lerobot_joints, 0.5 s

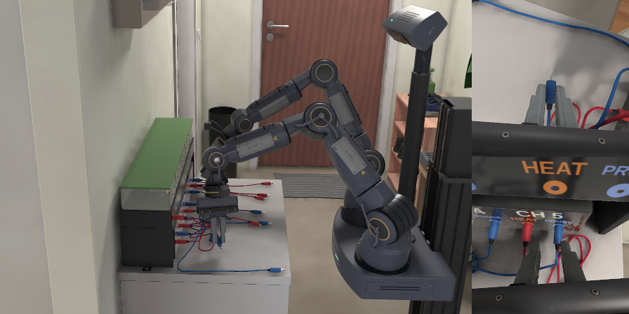R joints -2 27 -1 94 -28 27 9, 607 -218 68, 56 9 -82, 15 -99 0, 25. L joints -46 60 -69 76 17 73 92, 538 212 47, -7 29 -95, 97 22 0, 11. Torso joints 346. Base. Camera 471 1699 858, 1 -93 -36, -100 -2 1
{"right_j1.pos": -2.1, "right_j2.pos": 26.8, "right_j3.pos": -0.6, "right_j4.pos": 94.4, "right_j5.pos": -28.0, "right_j6.pos": 26.7, "right_j7.pos": 8.5, "right_grip.pos": 22, "left_j1.pos": -45.9, "left_j2.pos": 59.5, "left_j3.pos": -68.8, "left_j4.pos": 75.5, "left_j5.pos": 17.0, "left_j6.pos": 73.3, "left_j7.pos": 92.1, "left_grip.pos": 10, "t1.pos": 345.6, "forward.pos": 0.0, "left.pos": 0.0, "turn_left.pos": 0.0}

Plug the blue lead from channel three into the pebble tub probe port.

{"right_j1.pos": 31.9, "right_j2.pos": 25.7, "right_j3.pos": 35.0, "right_j4.pos": 94.3, "right_j5.pos": -5.1, "right_j6.pos": 46.3, "right_j7.pos": -59.4, "right_grip.pos": 22, "left_j1.pos": -53.2, "left_j2.pos": 52.2, "left_j3.pos": -66.5, "left_j4.pos": 74.6, "left_j5.pos": 6.1, "left_j6.pos": 70.9, "left_j7.pos": 71.0, "left_grip.pos": 0, "t1.pos": 345.6, "forward.pos": 0.0, "left.pos": 0.0, "turn_left.pos": 0.0}
